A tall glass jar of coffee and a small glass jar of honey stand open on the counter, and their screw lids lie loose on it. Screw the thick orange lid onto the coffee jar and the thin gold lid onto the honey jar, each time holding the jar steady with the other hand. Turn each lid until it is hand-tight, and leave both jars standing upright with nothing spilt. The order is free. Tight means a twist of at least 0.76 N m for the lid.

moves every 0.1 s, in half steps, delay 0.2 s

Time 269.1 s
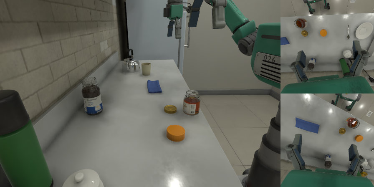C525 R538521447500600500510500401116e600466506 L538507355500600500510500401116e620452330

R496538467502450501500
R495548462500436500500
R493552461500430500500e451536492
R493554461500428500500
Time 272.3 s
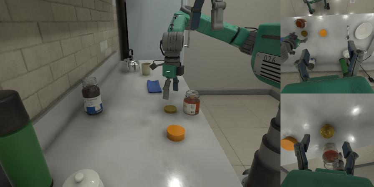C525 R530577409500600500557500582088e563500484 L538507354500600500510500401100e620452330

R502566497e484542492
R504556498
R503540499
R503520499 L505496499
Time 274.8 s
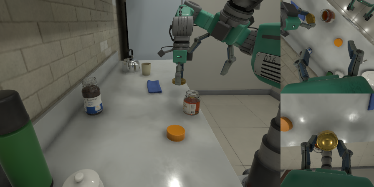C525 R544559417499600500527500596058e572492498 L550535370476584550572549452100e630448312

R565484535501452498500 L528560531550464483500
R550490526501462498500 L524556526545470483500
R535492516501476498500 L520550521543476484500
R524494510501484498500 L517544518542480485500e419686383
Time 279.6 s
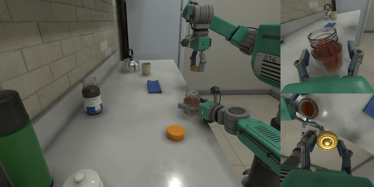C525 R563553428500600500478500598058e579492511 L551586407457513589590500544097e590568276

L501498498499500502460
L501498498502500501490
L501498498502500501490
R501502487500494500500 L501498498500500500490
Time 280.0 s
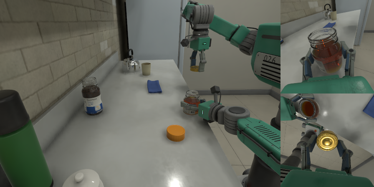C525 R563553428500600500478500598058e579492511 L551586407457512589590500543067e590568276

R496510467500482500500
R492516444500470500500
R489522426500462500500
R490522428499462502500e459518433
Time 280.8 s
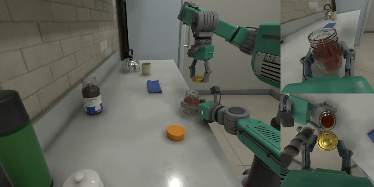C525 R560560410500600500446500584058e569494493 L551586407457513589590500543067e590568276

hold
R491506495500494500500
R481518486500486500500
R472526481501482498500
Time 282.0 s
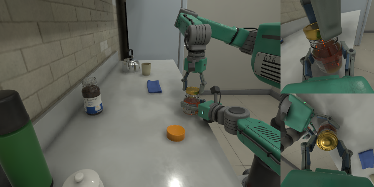C525 R553570405500600500419500559058e563503488 L551586407457513589590500543067e590568276

R502502501500466500500
R502498501500480500500
R503498499
hold
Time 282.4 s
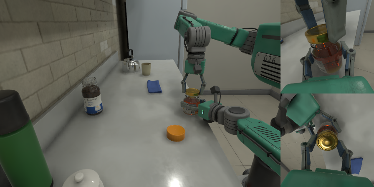C525 R552571405500600500408500539058e563505488 L551586407457512589590500543067e590568276

R502498501500500500500
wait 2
R502502501
R502508501500508500500
R503506502500546500500e499500497
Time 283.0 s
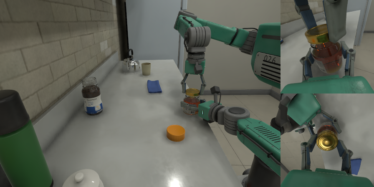C525 R552572405500600500408500539058e563505488 L551586407457512589590500543067e590568276

R503506502500586500500
R502506501501606498500e504484493
R504506500501610498500e502488492
R504506500500610500500
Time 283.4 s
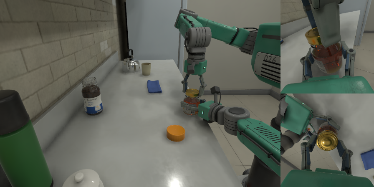C525 R553572404500600500440500580058e563502487 L551586407457512590590500543067e591568276

R503506499501610498500e505482491
R503506499501612498500
R503504499500612500500e506480490
R503504499500610500500
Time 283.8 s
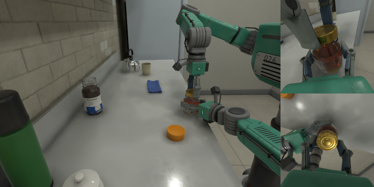C525 R553572404500600500518500598058e565497485 L551586407457512590590500543067e591568276

R503504499500610500500e507480488
R503504499500612500500
R503504499500612500500
R503504499500610500500e510474483
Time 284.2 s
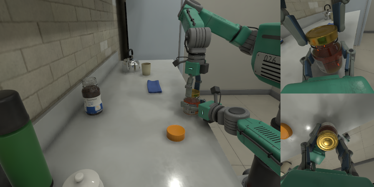C525 R553572404500600500584500554058e568491483 L551586407457512590590500543066e590568276

R502504501500610500500
R502502501500612500500e513474482
R502502501500612500500
R502502501500610500500
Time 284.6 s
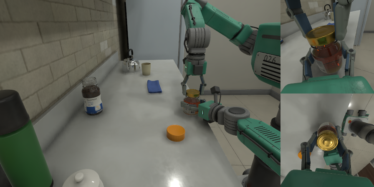C525 R552572404500600500597500475058e571484480 L551586407457512589590500543066e590568276

R502502501500610500500e517470473
R502502501501612498500
R502502501501610498500e520470467
R502502501500610500500
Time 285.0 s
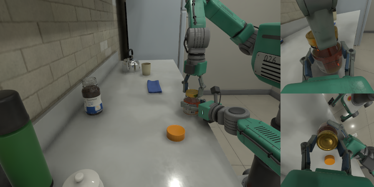C525 R552572404500600500548500412058e576476474 L551586407457512589590500543066e590568276

R502502501500610500500e524470463
R502500501500610500500
R501500503500606500500e527474460
R501500503500572500500
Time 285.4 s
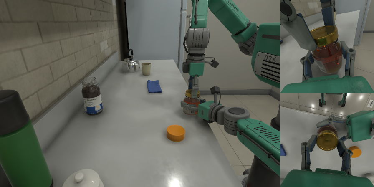C525 R552573404500600500471500404058e582469467 L551586407459512591591500541066e590568276

R501500503500532500500 L503498499
hold
hold
R500500504500510500540 L503498499500490500527
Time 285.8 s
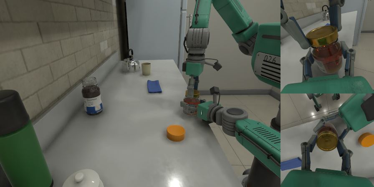C525 R552573404500600500447500415057e584466464 L551586406461512591592500540066e590567275

R500500504500510500540
R500500504500510500540
R500500504500510500540
R502498501500508500540
R503496499500504500521
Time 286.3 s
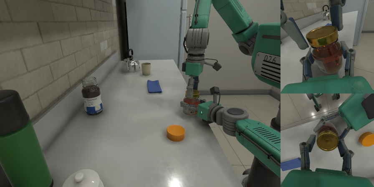C525 R552573405500600500445500417087e584467464 L551586406459512590591500542078e591568275

hold
hold
hold
hold
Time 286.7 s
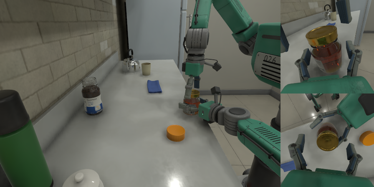C525 R552573404501600500443500418108e584466463 L551586406457512590590500543094e591568276

Le492484502
Le482464503
Le476454509
Le476450509
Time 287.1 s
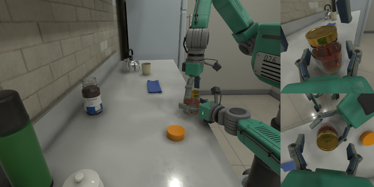C525 R552573404500600500443500418108e584466463 L551586406457512589590500543094e589565276

Le475444511
Le475442515
Le474438519
Le474430524
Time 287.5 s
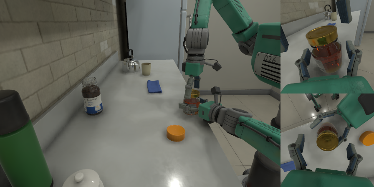C525 R552573404501600500443500418108e585466463 L551586406457512589590500543094e584553278

R502494501 L503496499e477432526
R503474502 L511494481e496456500
R501452503499502502500 L522490460e517484464
R484434507496510507500 L534486436497500501500e535488435
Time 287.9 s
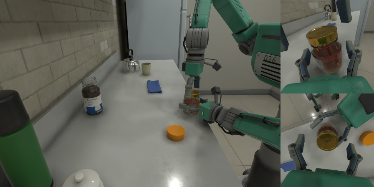C525 R552571405501600500443500418108e585466464 L552586405457512589590500543094e580540281

R466428514491520511500 L537484420494500499500e542468430
R442446523482534515500 L515474420480500490500e538408446
R422470532474544519500 L492464428464500483500
R419484537471544520500 L471460447451502477500
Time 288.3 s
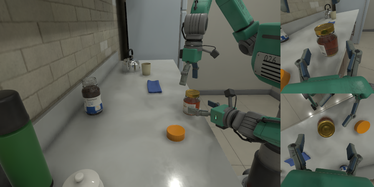C525 R545558407492599493432490428108e591461471 L558582388457519588590500544094e588530268

R424484536472542518500 L460460466446502474500
R424484536472540516500e497506531 L453460474444500473500
R416484538465544516500e492514537 L445460471436500471500
R410484541460546516500e489518538 L439464465431500467500
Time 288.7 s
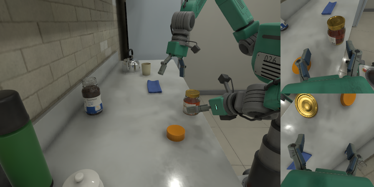C525 R527555414475594477415467458108e593461479 L550575379465557574590500543094e594490278

R407480542457546514500e483522539 L436474463429498466500
R406480539453546511500e476530544 L438488463428498468500
R406482539450544509500 L442508465432500470500
R406482539448540508500 L449520469439500473500
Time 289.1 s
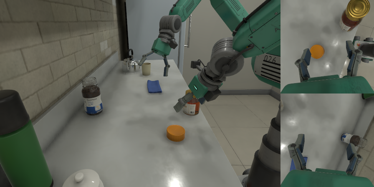C525 R506551422456581461412453502108e590465488 L536570370483592535590500543094e599467312

R406482536447536506500 L462524477454500479500
R407486530443534505500 L477520484469500486500
R408496521439532505500 L492510490
R410512513440528503500 L500500496496500500500
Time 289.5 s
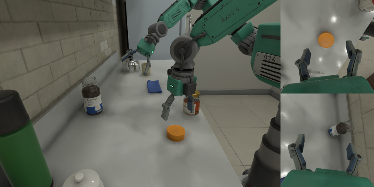C525 R485548431440560447420460544108e582479501 L527575365500600502590499544094e593474334

R422528502445522502500
R435540491450518502500 L503498499
R447550484456512504500
R458556477462508505500
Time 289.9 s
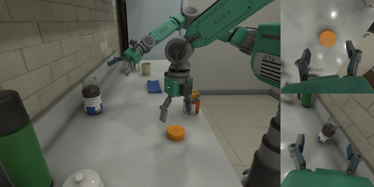C525 R467554432430536438430484570108e572508511 L527575365500600500590500544094e593474335

R469554479469506505500
R479542480478504505500
R490524485488502504500
R501506491
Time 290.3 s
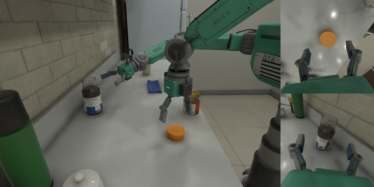C525 R458566429426520436434499575108e567538511 L527575365500600500590500544094e593474335

R503496495497500501500
R505494496
hold
R497496489 L504506498
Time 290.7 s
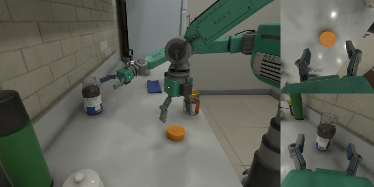C525 R458568428426518435434501576108e567542510 L527575365500600500590500544094e593474335

R483500478501500503500 L504520498
R468504464 L504534498
R456508452 L503546499
R451506449 L504550498
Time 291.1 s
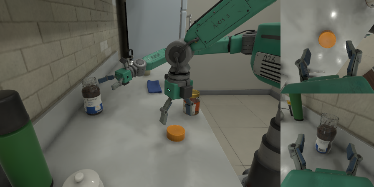C525 R454569424426517435434500575108e565545505 L527580365500600500590500544094e591476336

R453506450 L504548498
R460504457e480536409 L503540499
R472504465e485528421 L504530500
R485504479 L503516499
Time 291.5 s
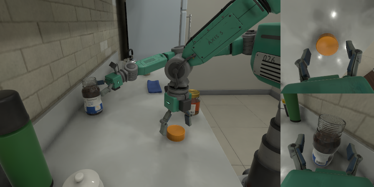C525 R443571414426517435434500575108e559551487 L527591365500600500590500544094e587482338

R496496491 L504504498
hold
L503496499
hold
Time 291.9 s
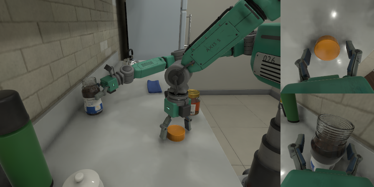C525 R440572411426517435434500575108e558552481 L527593365500600500590500544094e587483338

R504494498
R504494498500500500460 L504498498502500501460
R504494498500500500460 L504498498502500501460
R505494499500500500460 L501496498500500500460
L501496498
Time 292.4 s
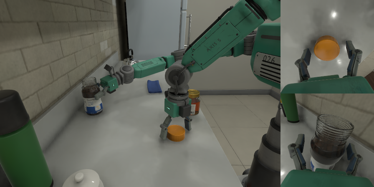C525 R440572411426517435434500575108e558552480 L527593365500600500590500544094e587483338

L503498499500500500460
R504494498500500500460 L504498498500500500460
R505494496500500500460 L504496498500500500490
R505494496502500501490 L504496498500500500490
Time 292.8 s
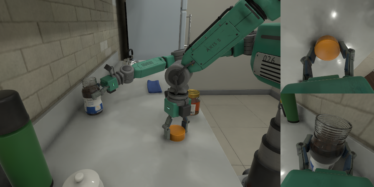C525 R440572411426517435434500575078e558552481 L527593365500600500590500544063e587483338

R507492497502500501490 L501494498500500500490
R513482494499500502490 L501476498
R525470489499498502500 L501454498
R549468481500492500500 L502428501502506501500
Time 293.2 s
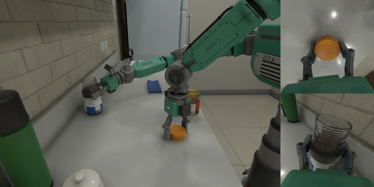C525 R441572411426517435434500575078e558552482 L527592365500600500590500544063e588482338

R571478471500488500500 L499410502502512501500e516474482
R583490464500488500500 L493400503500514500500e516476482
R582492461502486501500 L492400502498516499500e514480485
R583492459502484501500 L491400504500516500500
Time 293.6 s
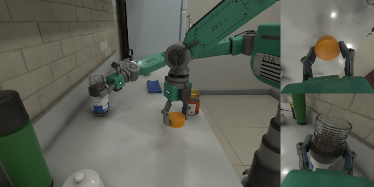C525 R454569405430517430430500571078e560546493 L526574366500600500593500537063e593475335

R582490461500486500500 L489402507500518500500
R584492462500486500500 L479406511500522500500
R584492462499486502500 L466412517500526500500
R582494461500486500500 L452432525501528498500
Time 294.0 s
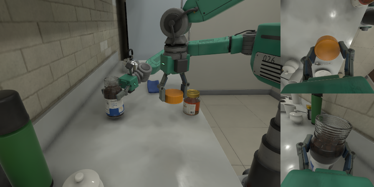C525 R471568398438517424423500563078e562542500 L522553367500600500597500523062e596470333

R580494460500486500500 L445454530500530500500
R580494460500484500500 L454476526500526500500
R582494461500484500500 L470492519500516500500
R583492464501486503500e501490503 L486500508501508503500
